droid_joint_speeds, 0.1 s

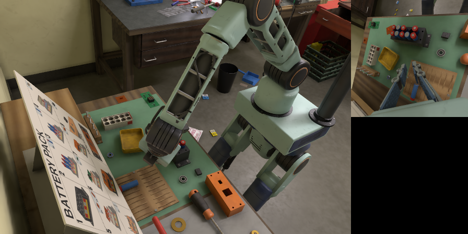R joints 0 42 14 98 -37 66 8, 479 -31 88, -21 -45 -87, -49 81 -31, 20. Torso joints 371. Base. Camera 790 469 795, -44 -60 -67, -85 51 11

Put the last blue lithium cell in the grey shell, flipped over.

[0.45, -0.18, 0.09, 0.17, 0.49, -0.87, 0.26, 0.85, 0.000, 0.000, 0.000, 0.00]
